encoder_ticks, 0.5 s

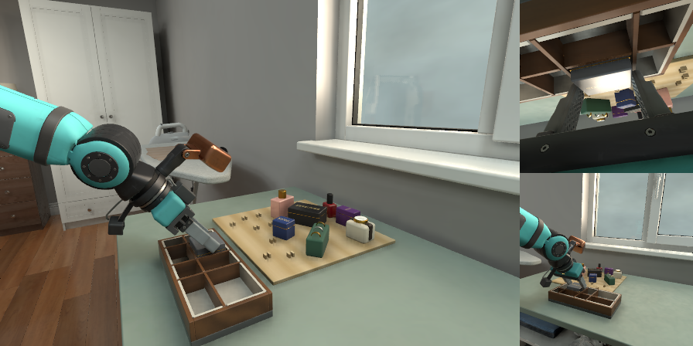R joints -3 -5 121 15 25 -21, 707 56 59, 62 14 -77, -22 98 0, 59. Camera 685 -452 297, 24 94 -23, 97 -26 -3
2015,1992,3429,2213,2330,1811,59

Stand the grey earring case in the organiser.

2015,1992,3432,2217,2323,1807,71
